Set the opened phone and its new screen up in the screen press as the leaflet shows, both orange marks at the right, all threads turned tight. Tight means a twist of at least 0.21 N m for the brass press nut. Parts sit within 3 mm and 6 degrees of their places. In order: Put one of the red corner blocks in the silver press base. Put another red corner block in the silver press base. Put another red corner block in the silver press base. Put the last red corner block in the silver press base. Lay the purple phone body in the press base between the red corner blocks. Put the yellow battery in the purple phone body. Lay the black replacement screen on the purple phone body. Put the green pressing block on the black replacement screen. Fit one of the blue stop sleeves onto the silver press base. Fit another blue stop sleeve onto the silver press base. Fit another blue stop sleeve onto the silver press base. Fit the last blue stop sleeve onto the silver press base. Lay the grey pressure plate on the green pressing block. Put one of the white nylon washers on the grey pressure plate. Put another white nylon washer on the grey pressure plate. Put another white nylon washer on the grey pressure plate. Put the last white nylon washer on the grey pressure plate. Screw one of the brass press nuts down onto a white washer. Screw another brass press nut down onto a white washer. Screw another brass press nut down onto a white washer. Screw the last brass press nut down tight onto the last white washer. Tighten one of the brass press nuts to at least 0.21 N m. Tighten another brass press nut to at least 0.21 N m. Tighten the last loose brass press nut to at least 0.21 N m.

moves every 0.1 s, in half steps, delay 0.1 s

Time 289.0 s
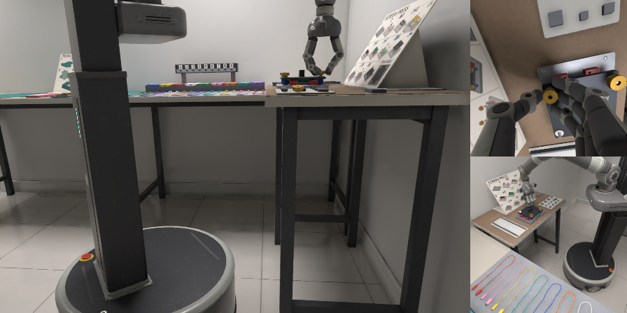C515 R575500546500600500405500532027t500477676i530515676m500527678r470515676e491384567

R494500502500406500500t500493500i500510501m500507500r500511501
R498498500500394500500t500493499i500510501m500504500r500511501e513462455
R500498498500392500500t500494499i500508501m500500499r500509501
R502498500500390500500t500497500i500505501m500497500
R500500500500390500500t500499500
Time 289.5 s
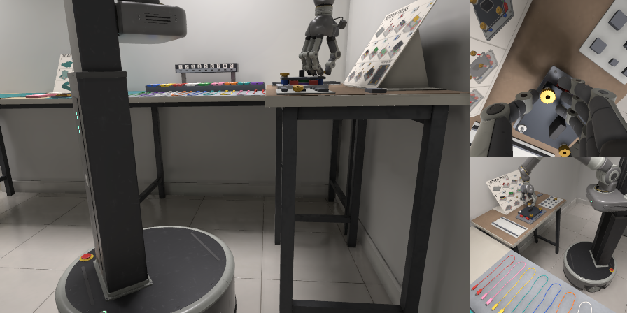C515 R574500546500600500414500449041t500469676i530526677m500532678r470527677e493375558

R500500500500392500500t500501500
R500498498500392500500i500501500
R502498498500392500500
R502500500500392500500
R502500500500392500500
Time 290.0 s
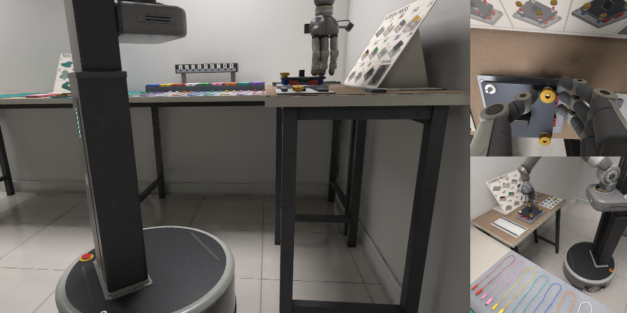C515 R574500546500600500502500400039t500468676i530529678m500530678r470529678e497369546

R500500500500392500500
R500500500500392500500
R500500502500392502500
R500498502500392500500
R500500500502394500500
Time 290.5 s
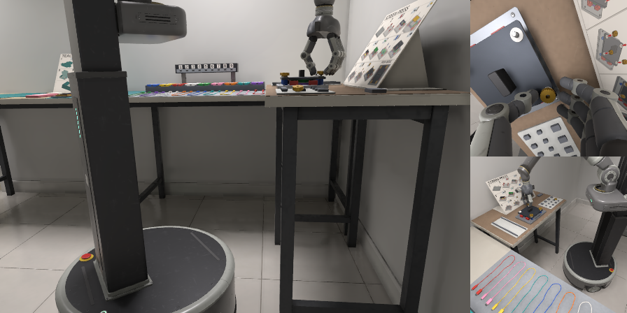C515 R575500546500600500588500453039t500468676i530529678m500530678r470529678e500367534

R500500500500392502500
R500500500500392500500
R500500500500392500500
R498500500500392500500
R498500500500392500500
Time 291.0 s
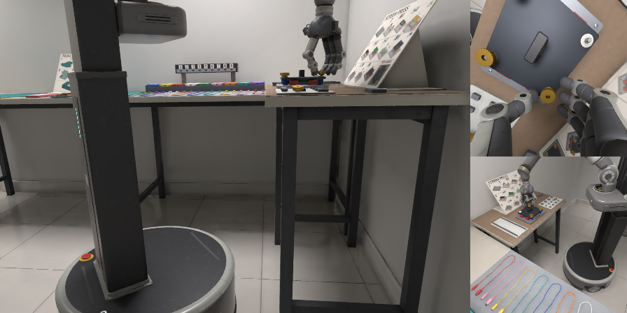C515 R575500546500600500585500553039t500468676i530529678m500530678r470529678e503366524

R500502500500392502500
R500500500500392500500
R500500500500392500500
R498500500500392500500
R498500500500392500500
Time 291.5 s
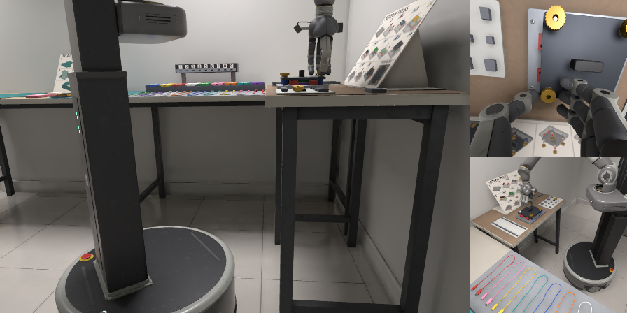C515 R574500546500600500495500600039t500468676i530529678m500530678r470529678e506367514

R498500500500392500500
R500500500500392500500
R500500500500394500500
R500500500500396500500
R500502498500398500500
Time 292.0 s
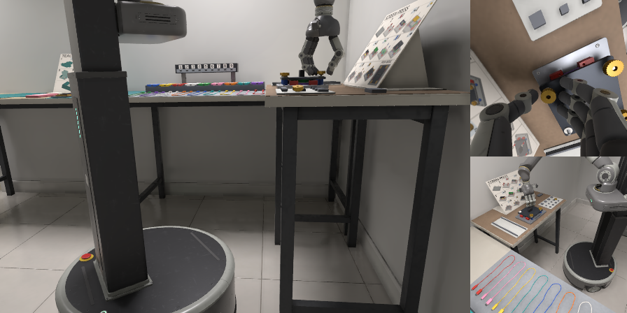C515 R574500546500600500411500546039t500468676i530529678m500530678r470529678e508370504

R498504498500400500500e512518463
R500502500500432500500
R500500500500476500500
hold
R500500500
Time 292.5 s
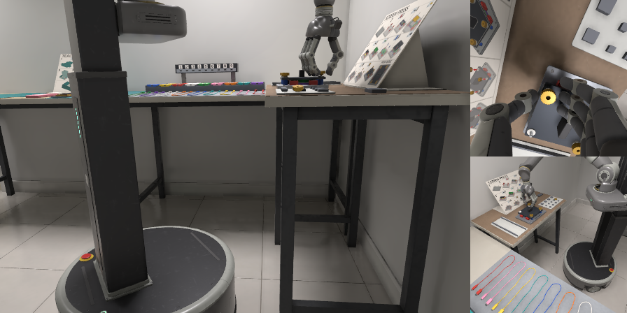C515 R574500546500600500403500477039t500468676i530529678m500530678r470529678e510373498

hold
R500500500500500500500
Rt500506500i500493500m500493500r500494500
Rt500501500i500499500m500499500r500500501
R500500500500502500500t500508498i500496499m500496499r500497499
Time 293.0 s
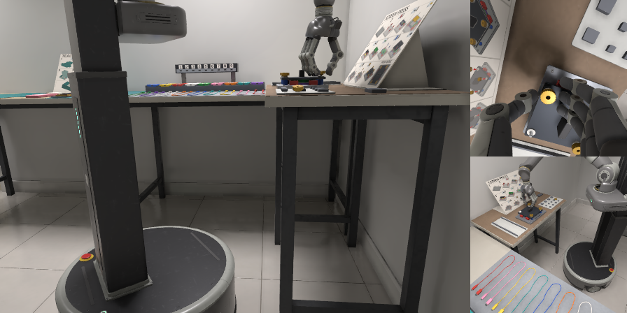C515 R574500546500600500403500478036t500469676i530528678m500529678r470528678e510373498

R500500500500504500500t500505500i500495500m500495500r500496500
R500500500500510500500i500496500m500495500
R500500500500524500500t500498501i500496501m500496501
R498500500500546500500t500497500i500496500m500501500r500496500
R498500500500574500500t500508497i500497499m500496498r500497499e495494514
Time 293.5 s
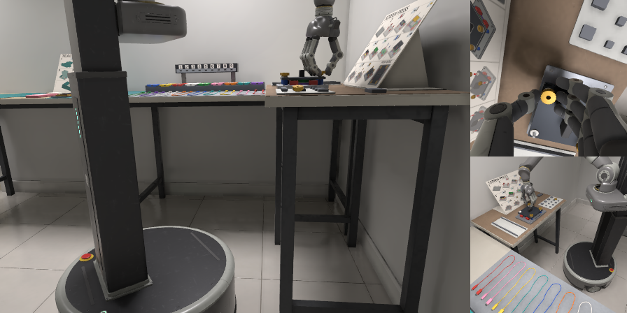C515 R574500546500600500401500487027t500473676i530522678m500524679r470523678e510372499

R500500500500594500500t500518494i500494497m500492497r500494498
R502500502500602500500t500524491i500491496m500488496r500491497
R500500502500604500500t500521492m500487496
R498498504500606500500i500495499m500484495
R498498506500608500500t500516494
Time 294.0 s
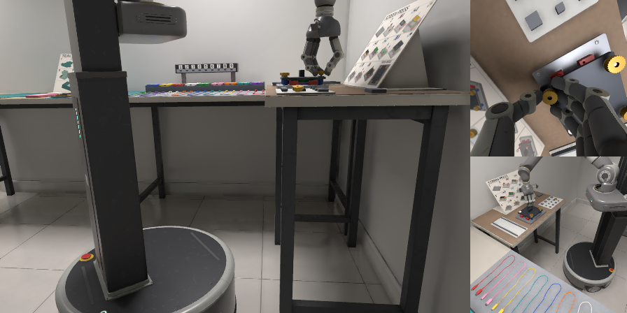C515 R575501546500600500427500568023t500478674i530513675m500525678r470513675e509370505

R498500506500608500500t500514495i500500501
R500498506500608500500t500513496i500501501m500485496r500501501
R502498506500608500500t500512496i500502501m500486496r500502501
R502500504500608498500t500511496
R502500504500608498500t500510497i500502501m500488497r500502501
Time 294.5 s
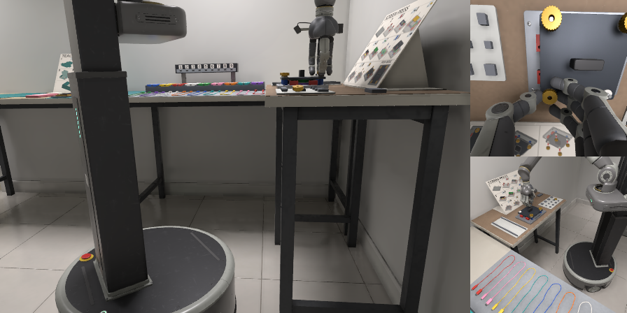C515 R574501546499600500522500597024t500478675i530512675m500524678r470513675e506368514

R504500502500608500500t500509497i500502501r500502501
R504500502500608500500i500502500m500489497r500502500
R504500500500608500500t500509497i500502500r500502500
R504500498500608500500t500508497m500490497
R504500498500608500500
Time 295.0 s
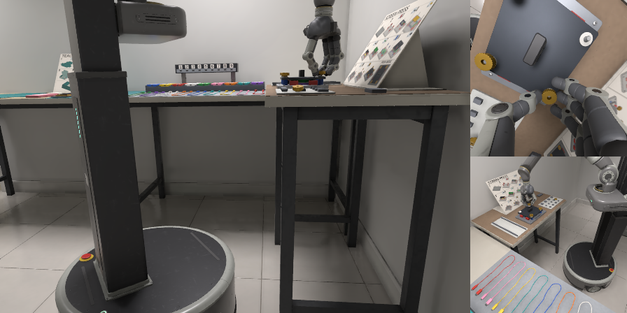C515 R574501546500600501596500529024t500477676i530514676m500524678r470515676e503366524

R504500498498608500500t500509497
R502500498498608500500t500511496m500490497
R502502496500608500500i500499500r500499500
R500502496500608500500t500512496m500489497e490504531
R500500496500608500500
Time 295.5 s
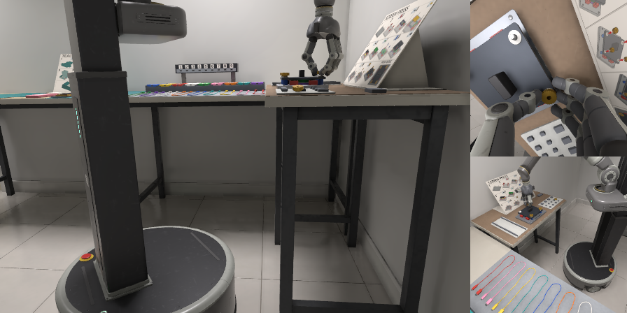C515 R574501546500600501573501432024t500476675i530515676m500524678r470516676e500367535

R500500494500610500500
R498502494498610500500
R498502496498608500500
R498500496500608500500
R496502496500608500500t500510497
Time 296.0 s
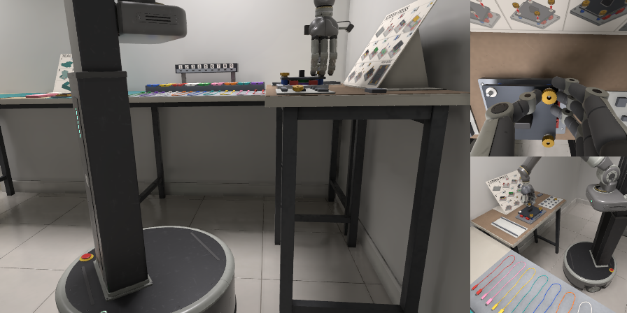C515 R574501546500600500478500403024t500477675i530514676m500524678r470515676e497370546

R496502496500608500500
R496502498500610502500
R496502498500608502500
R496502500500608500500t500510497i500501500m500490497r500501500
R496502500500608500500
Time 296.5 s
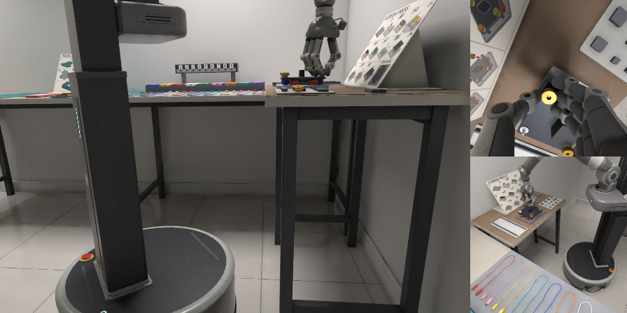C515 R575501546500600500404500471024t500476676i530514676m500523678r470515676e493376558

R496502500500598502500t500509497
R498502502500558502500
hold
hold
hold
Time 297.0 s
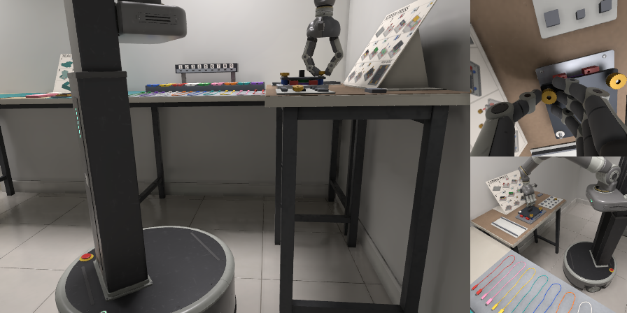C515 R574501546500600500407500538024t500476676i530515676m500523678r470516676e491383566

Rt500505499m500495499
R496500502500496500500t500499500m500501500
R496500502500484500500t500498500i500502500m500502500r500502500e496506508
R498498500500464500500t500497500i500503500m500503500r500503500
R498498500500432500500t500497500i500505500m500504500r500505500
R500498498500404500500t500494500i500510501m500505500r500509501
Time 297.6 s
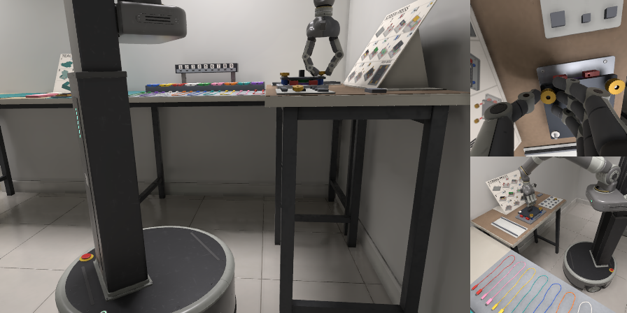C515 R574501546500600500403500525029t500473676i530516676m500525679r470517676e490383567

R500500498500394500500t500495499i500510501r500509501
R500500500500392500500t500497499i500508501r500507501
R500498500500392500500i500505501m500500499r500505501
R500498498500392500500
R500498498500392500500
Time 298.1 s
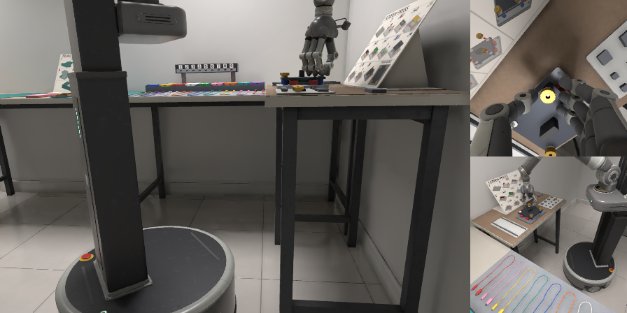C515 R574500546500600500427500432039t500468676i530528677m500530678r470528677e494374556

R502500500500392500500t500501500
R502500500500392500500
R502498500500392500500
R500500500500392500500
R500500500500392500500
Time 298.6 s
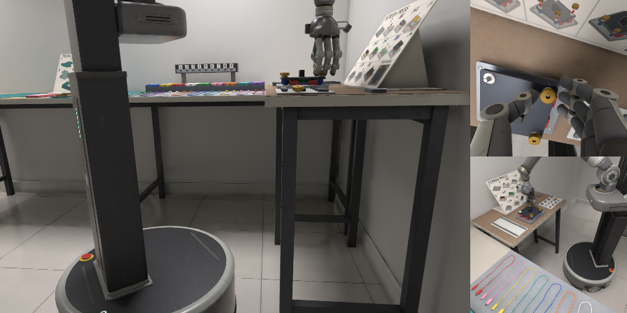C515 R574500546500600500523500403038t500468676i530529678m500529678r470529678e497369544

R500500500500392500500
R500498500502392500500
R500498500500392500500
R500500500500392500500
R500500502500392502500
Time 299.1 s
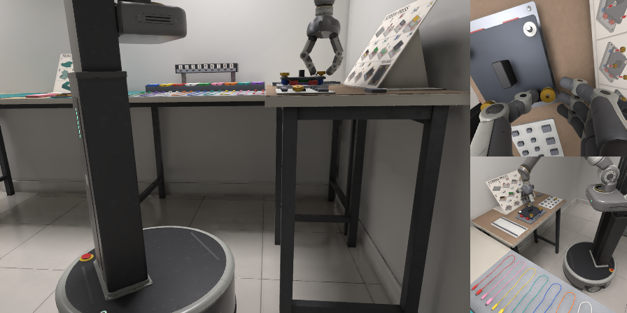C515 R575500546501600500596500472038t500469676i530529678m500529678r470529678e500366532

R500500500500392502500
R500500500500392500500
R500500500500392500500
R498500500500392500500
R498500500500392500500
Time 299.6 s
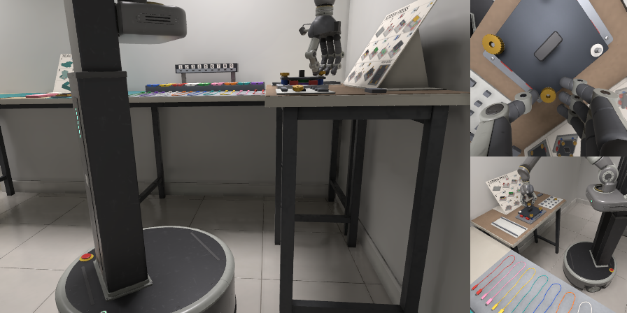C515 R574500546500600500572500570038t500469676i530529678m500529678r470529678e504366522

R500500500500392500500
R500500500500392500500
R498500500500392500500
R498500500500392500500
R500500500500392500500
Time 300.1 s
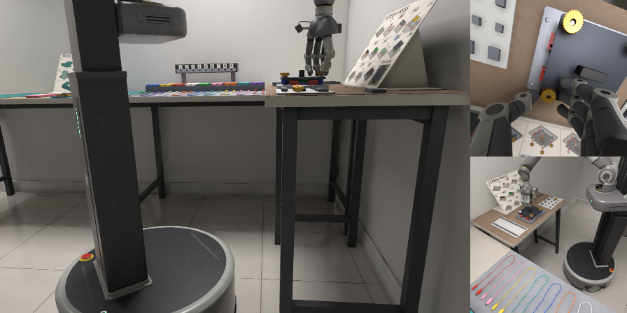C515 R574500546500600500475500597038t500469676i530529678m500529678r470529678e506368512

R500500500500392500500
R500500500500394500500
R498500498500396500500e510514461
R500500498500396500500
R500504498500400500500e515524455
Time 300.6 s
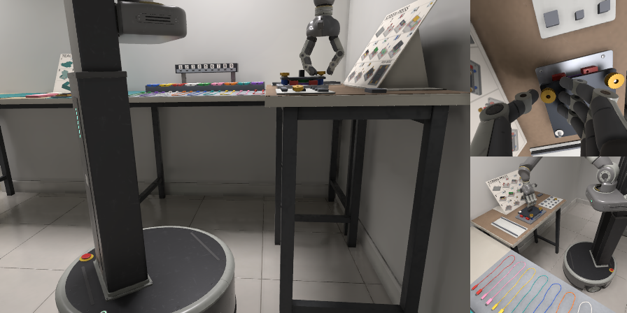C515 R574500546500600500404500528038t500469676i530529678m500529678r470529678e509371502

R500502500500434500500e512522461
R500502500500476500500
R500500502
hold
Rt500502500i500498500m500498500r500498500
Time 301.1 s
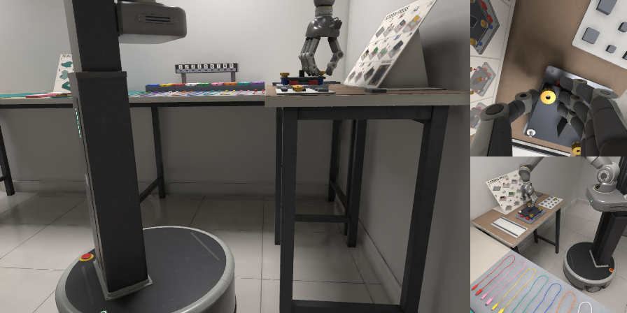C515 R574501546500600500403500478037t500469676i530529678m500529678r470529678e511374495

Rt500510500i500490500m500490500r500490500
Rt500504499i500498500m500498500r500498500
R500500500500502500500t500501500i500499500m500499500r500499500
R500500500500504500500i500496500m500495500r500496500
R498500500500516500500i500496500m500495500r500496500
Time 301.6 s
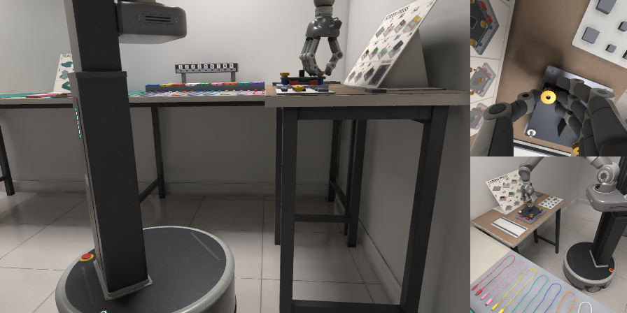C515 R574501546500600500402500479029t500473675i530525678m500525678r470525678e511374495

R500500500500534500500i500496500m500495500r500496500
R500500502500560500500t500505499m500498499
R500500502500588500500t500513496i500495498m500494498r500495498
R500498502500600500500t500521492i500491497m500489496r500491497
R500498502500602500500t500521492m500487496r500491497
